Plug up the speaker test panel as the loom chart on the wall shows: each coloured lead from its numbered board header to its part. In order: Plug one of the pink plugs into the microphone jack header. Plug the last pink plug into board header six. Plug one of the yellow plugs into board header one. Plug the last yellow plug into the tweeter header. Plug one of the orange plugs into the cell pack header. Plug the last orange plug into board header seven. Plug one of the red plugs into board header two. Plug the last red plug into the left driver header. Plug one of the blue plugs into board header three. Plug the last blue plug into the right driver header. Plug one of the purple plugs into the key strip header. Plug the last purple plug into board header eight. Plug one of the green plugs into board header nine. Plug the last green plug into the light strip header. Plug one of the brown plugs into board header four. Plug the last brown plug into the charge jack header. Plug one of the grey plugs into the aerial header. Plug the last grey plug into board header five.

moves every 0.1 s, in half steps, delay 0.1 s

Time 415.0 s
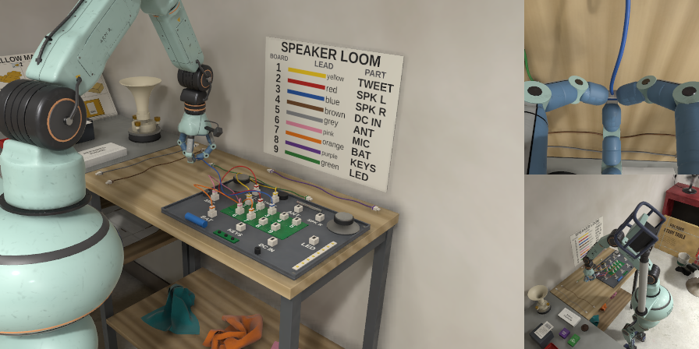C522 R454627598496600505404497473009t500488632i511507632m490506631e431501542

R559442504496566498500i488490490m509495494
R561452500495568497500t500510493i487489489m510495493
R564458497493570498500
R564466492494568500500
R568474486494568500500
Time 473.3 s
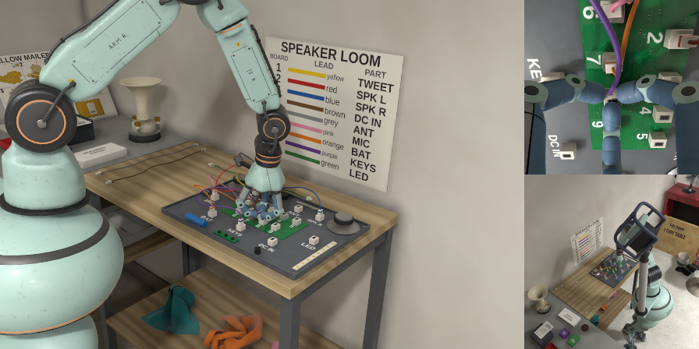C522 R499640528491599509595506529011t500485633i512507634m490506630e463503509

R505496496496500495500
R505498496
R503500497499500498500
R500500500499500498500
R497500503
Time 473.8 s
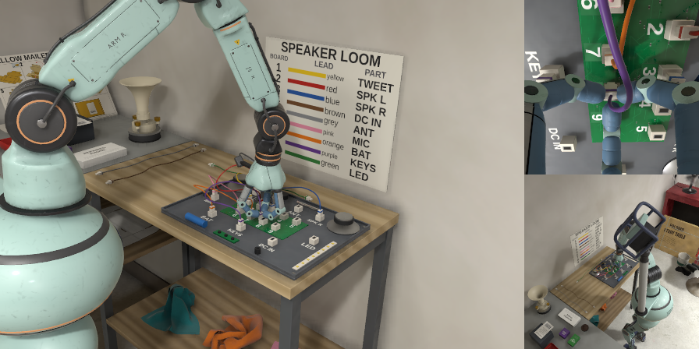C522 R500639527494600506596504529011t500485633i512507634m490506630e463502509

R494498505
R495496504
R498492501
R502490499
R505490496
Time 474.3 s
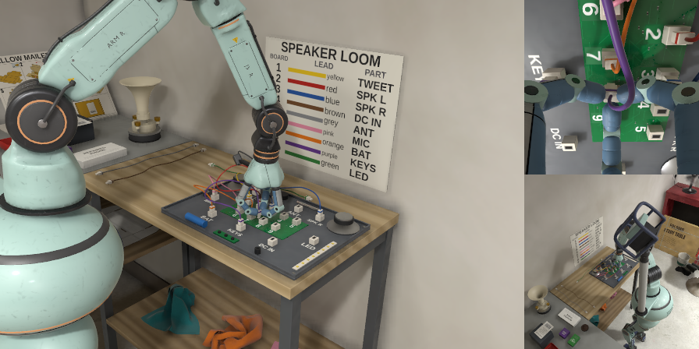C522 R499638528494600506596504529010t500485633i511507634m490506630e461501509

R506492495
R508494493
R508498493
R505500493
R502500496
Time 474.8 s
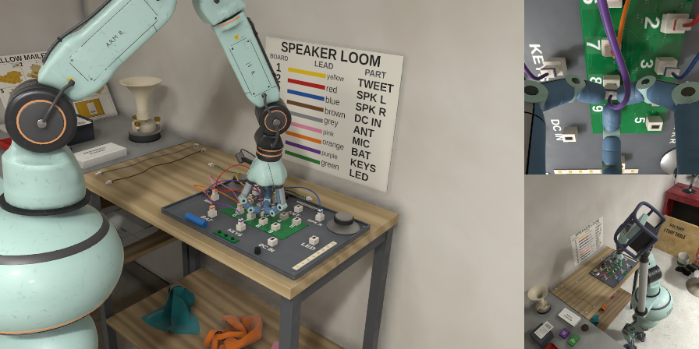C522 R501637526494600506596504529010t500485633i511507634m490506630e462501508

hold
hold
R503500500500494503500
R506502500500488503500
R504504499501490502500
R502506499
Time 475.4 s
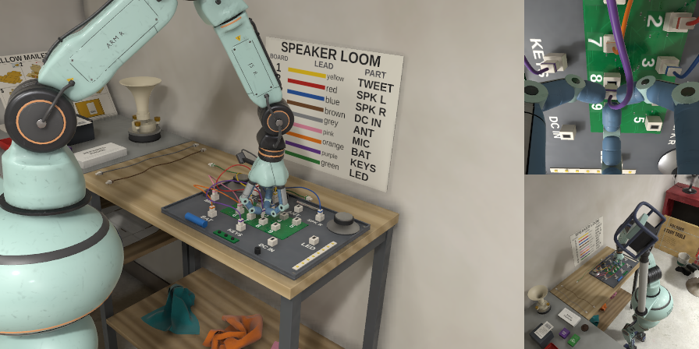C522 R502637526492599506594505534010t500485633i511507634m490506630e463502508

hold
hold
hold
R498500501
R498502501
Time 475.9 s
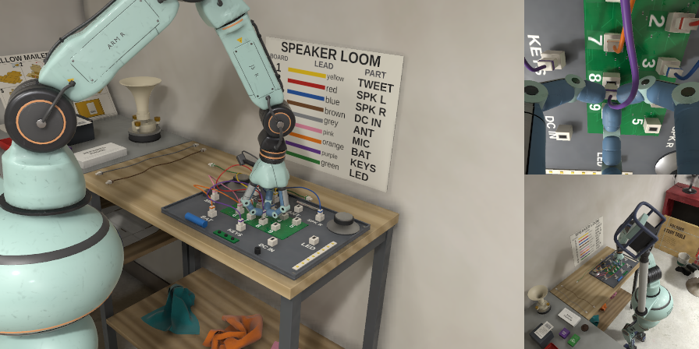C522 R502637526492599506594506535010t500485633i511508634m490506630e463502508

R498504501
R500504500
R500502500
hold
hold
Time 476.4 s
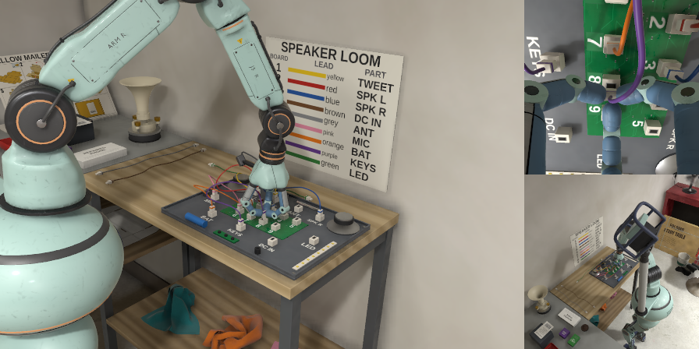C522 R502638526492599506594506535010t500486632i511507633m490506630e463502508

R498498501
R498496501
R497498503
R494500505
R495502504
R500504503
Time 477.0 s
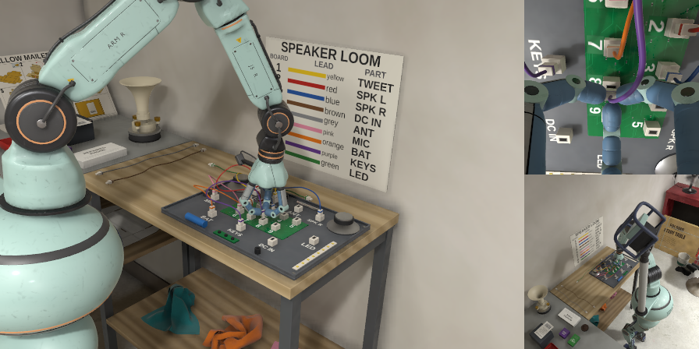C522 R501638527492599506594506535010t500486632i511507633m490506630e463502509

R501506502
R500506500
hold
hold
Rt500503499
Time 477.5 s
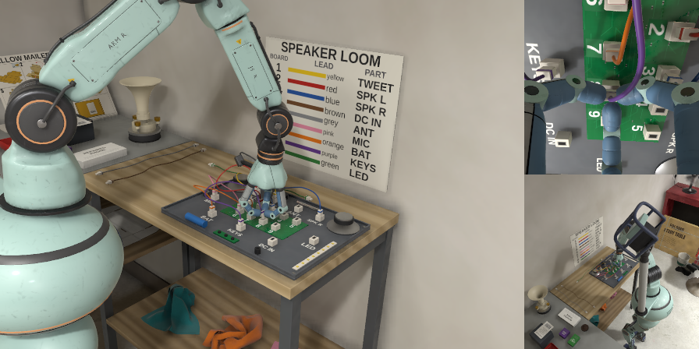C522 R501639527492599506594506535009t500486632i510507633m490506630e463503509

Ri497494497m501499500
Rt500504498m501499499
R502502499i496494496m502499499
Rt500505498i495494496m502499499
R503502497
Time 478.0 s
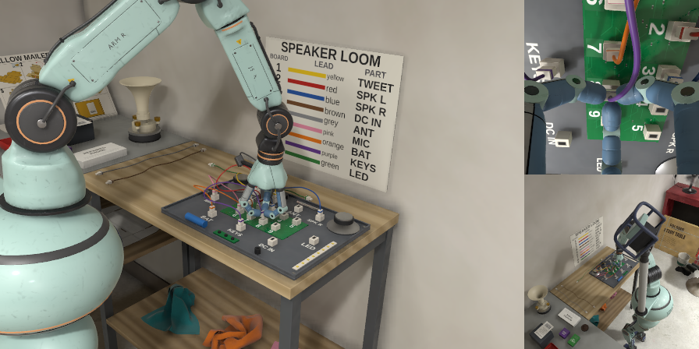C522 R501639527492599506594506535008t500486632i511507633m492505630e463503509

R505502496
R505502496
R505500496
R505500496
R505502496
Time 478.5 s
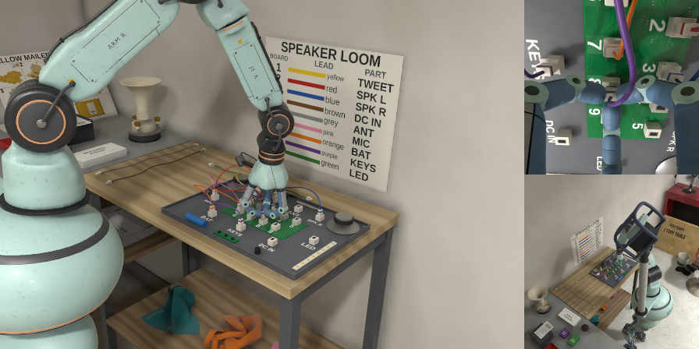C522 R502638526492599506593506535008t500485633i511507633m493504629e463503508

hold
R503502497
hold
hold
hold
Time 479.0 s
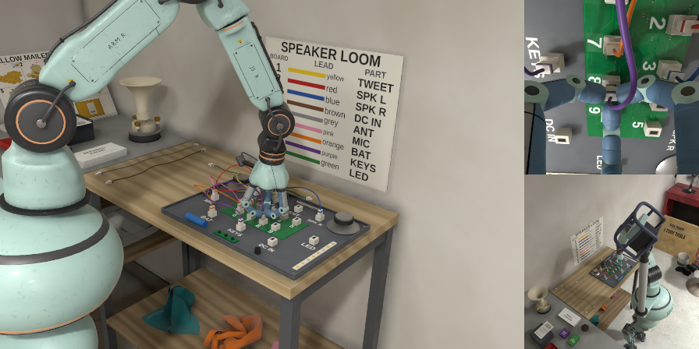C522 R502638526492599506594506535008t500485633i511507633m493504629e463503508

hold
R502504499500502500500t500506496i493493494m501499499
Rt500510494i489490490m505497496
R502504499500504500500t500512492i486489488m508495494
R502504499
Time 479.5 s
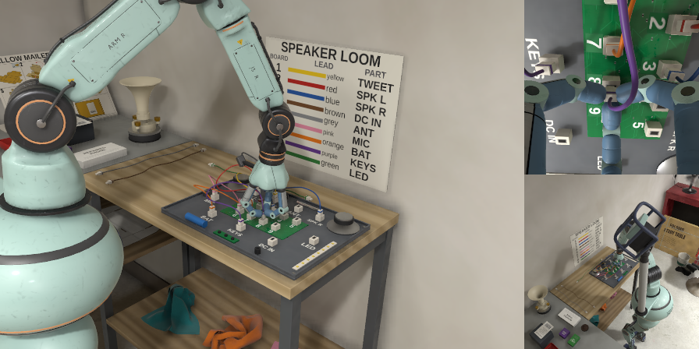C522 R502639526491599507594506533007t500486633i512507633m495503628e464503508

Rm505497496
R503504497499502498500
hold
R503506497500500500500
hold
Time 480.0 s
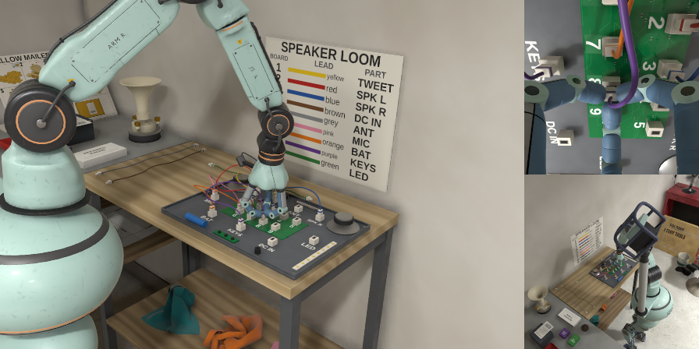C522 R501639526492599507594506532006t500486633i512506633m495503628e464503508

hold
R504506499503502503500
R504506499505502506500
R505506496505502506500
R504508499504502505500
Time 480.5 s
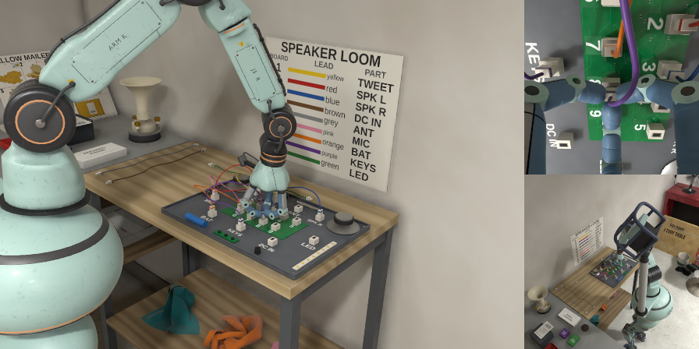C522 R502639526488599510595508531006t500486633i512506633m495503627e465504507

R503510497
R503510497501500502500
hold
hold
R503508497
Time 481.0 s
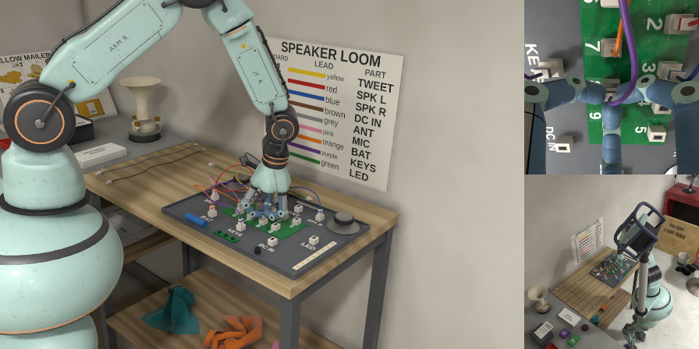C522 R502639526487598511595509531006t500486633i512506633m495503627e466505507

R503510497
R503512497
R503512497i486488487
R503512497m504496497
hold
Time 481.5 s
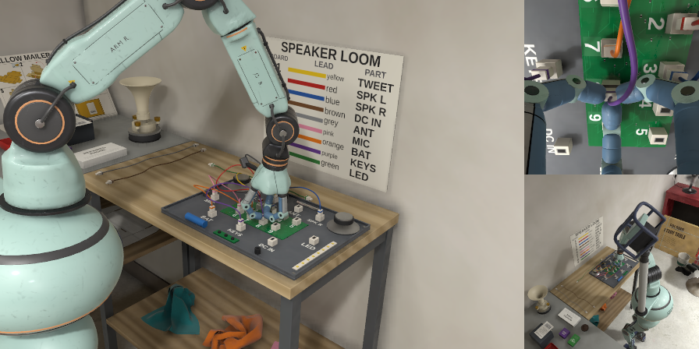C522 R502640526487598511595509531006t500486633i512506633m495503627e466505507

hold
R502506499500500500500t500509494i489491491m503497498
R502504499t500503498i496497497m501499499
Rt500499500i501500500m499501500
R502502499t500497500i503502500m497502500
R502498499t500495500i505503500m495503500
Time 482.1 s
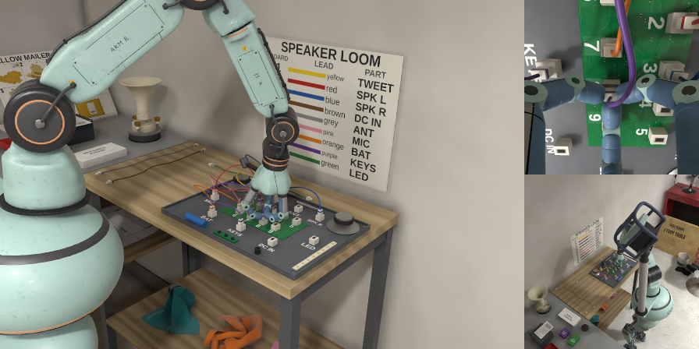C522 R502641526487598511595509531009t500484633i513507633m495503627e466505507

R500494500t500493500i507504500m491505503
R499484498t500496500i504503500m491505505
R499474498t500499500m493504505
R500460500500496500500m495503503
R500448503500488500500
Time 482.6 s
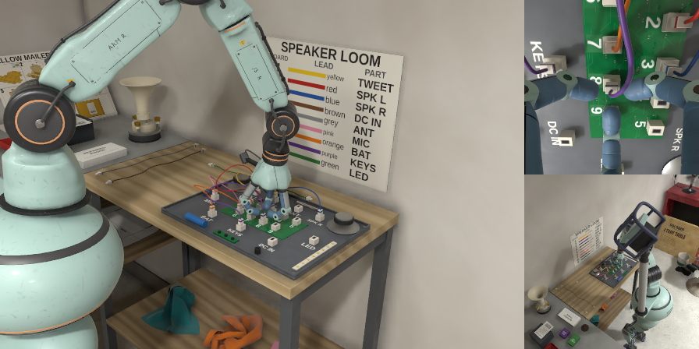C522 R502635526487599511594509532024t500479633i518510633m484509632e463501506

R493434517499470498500
R488428535497450497500
R479440555497438497500
R472458569497434497500
R470474582498432494500
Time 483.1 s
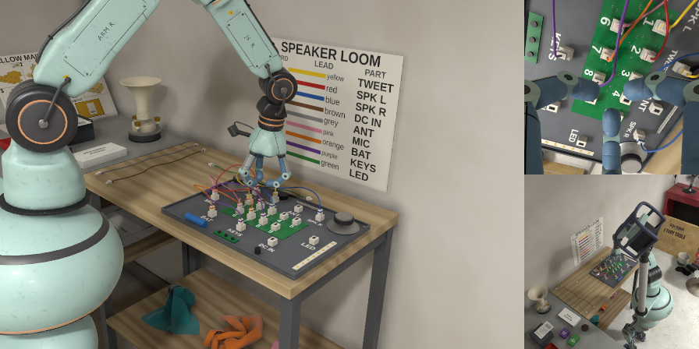C522 R497618537487599503569507572025t500479633i518511633m483510632e452493510

R467486584500432494500
R466494585500430494500
R469498583500432494500
R467498584502432496500
R466498583503432497500
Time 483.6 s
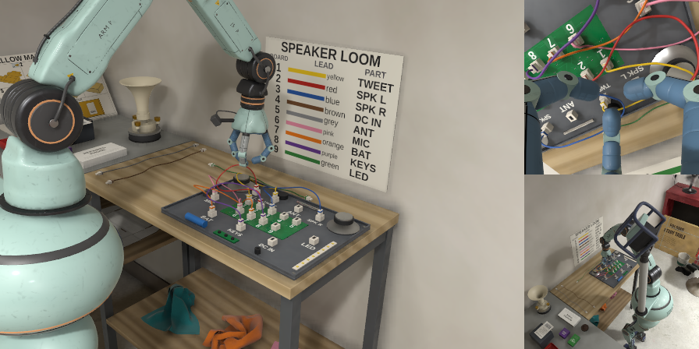C522 R489616560493600496511505599025t500479633i518511633m483510632e445494522

R466500583505432496500
R467500581505434496500
R467498584505432496500
R467498584506432498500
R466498583506432498500
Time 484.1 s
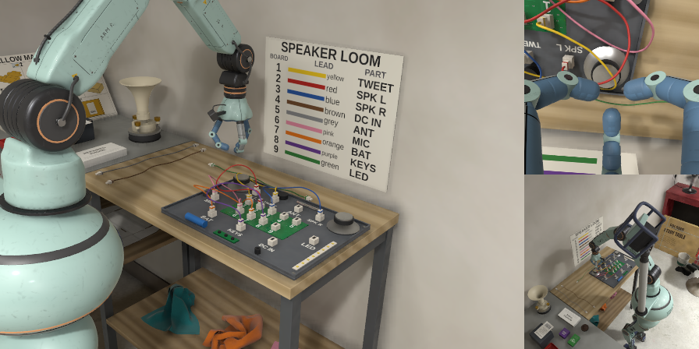C522 R479616583499600497448502585025t500479633i518511633m483510632e440498533

R466498583506432498500
R467502581507432499500
R467508581508432501500
R469518580507430502500
R471528576506432500500
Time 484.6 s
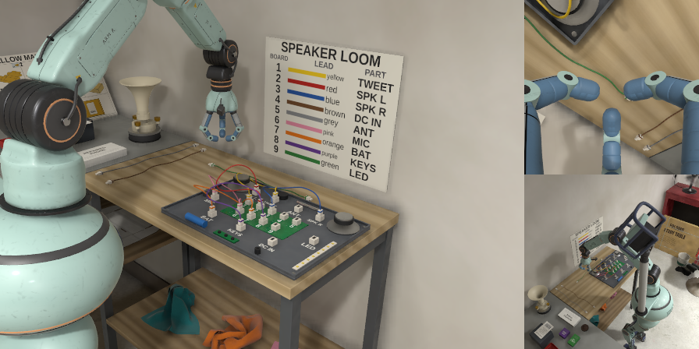C522 R470617606499600502406499535025t500479633i518511633m483510632e436505543

R474544570507432502500
R477558559507434502500
R483572547505440503500
R486578536505448503500
R491564523504468502500
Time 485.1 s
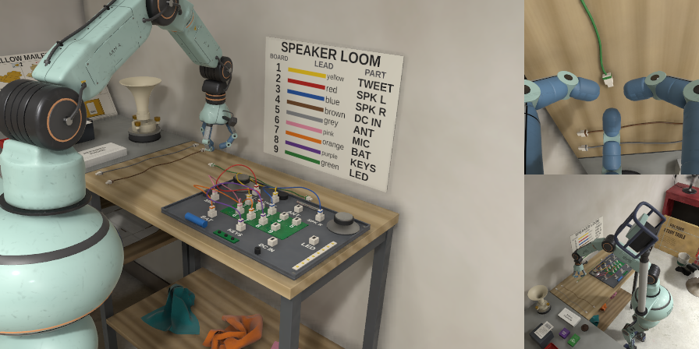C522 R464634621495600505403496476025t500479633i518511633m483510632e437521554

R493546514503488500500
R495524507
R498508501
hold
R502500499500500500500
R501500502500496500500
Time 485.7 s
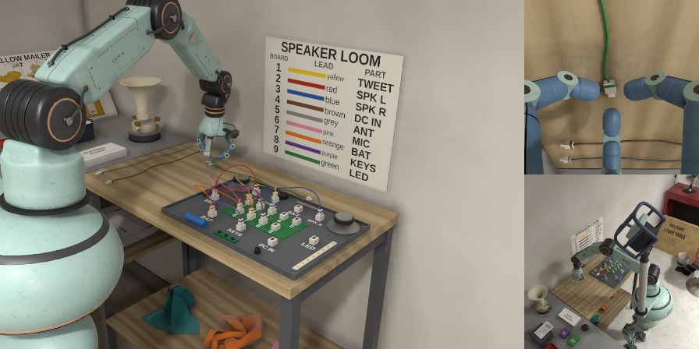C522 R463640623494600505404496471025t500479633i518511633m483510632e437526557

R500510503500484500500
R501520504500474500500
R501524504500480500500
R500524500
R500514500
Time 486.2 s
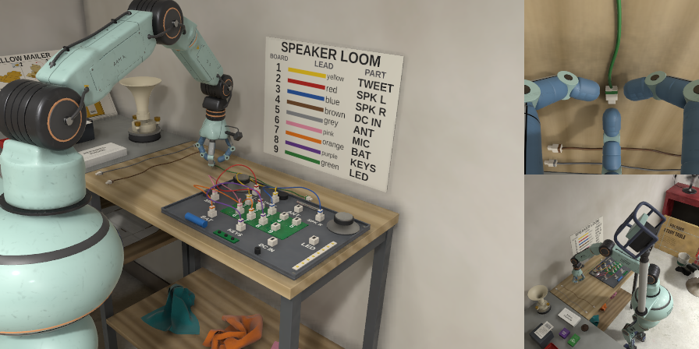C522 R463644624493600504410496458025t500479633i518511633m483510632e438531558

R500508500
R500504500
hold
R500504500m499500501
hold
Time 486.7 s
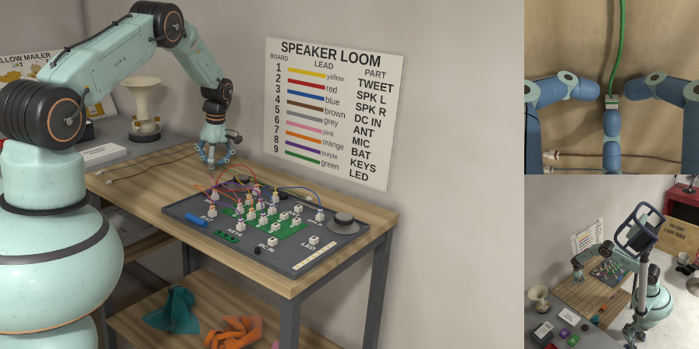C522 R463646624494600504409496458026t500479633i518511633m482510632e438531559

hold
hold
Rm499500502
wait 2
Rt500505500i495497499m503498501
Rm504498501
Rt500505500
Rt500504500i496498500m504498501
